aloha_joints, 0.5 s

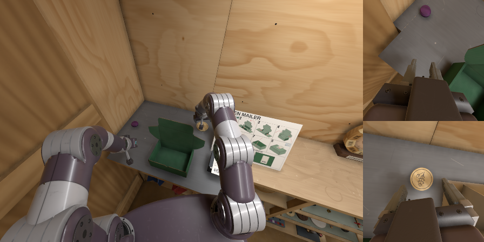R joints 5 55 12 74 -38 20 40, 629 -288 1002, 36 -24 -90, -23 -96 17, 92. L joints 0 0 70 83 -1 -7 1, 500 188 1036, 56 0 -83, 0 -100 0, 36. Torso joints 846. Base. Camera 20 -15 1720, 65 -13 -75, -19 -98 0
[-0.001, 0.001, 1.227, 1.446, -0.019, -0.124, 0.021, 0.38, 0.092, 0.958, 0.203, 1.294, -0.663, 0.349, 0.696, 0.98, 0.846, 0.000, 0.000, 0.000]

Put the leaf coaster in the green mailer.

[-0.001, -0.001, 1.228, 1.447, -0.018, -0.124, 0.021, 0.38, 0.084, 1.152, 0.197, 1.116, -0.695, 0.352, 0.731, 0.98, 0.846, 0.000, 0.000, 0.000]
